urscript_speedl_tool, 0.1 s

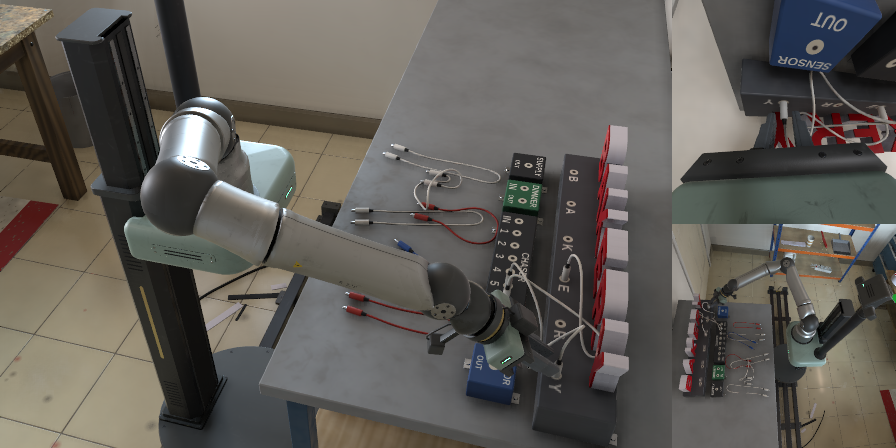R 279 846 672, 73 68 1, -2 1 100, 23. Base. Camera 1764, -2 65 76, 100 4 0

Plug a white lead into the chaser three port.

speedl(in_tool([-0.023, 0.029, -0.190, 0.05, 0.35, 0.09]), a=5)
rq_move(203)
set_base([0.000, 0.000, 0.00])
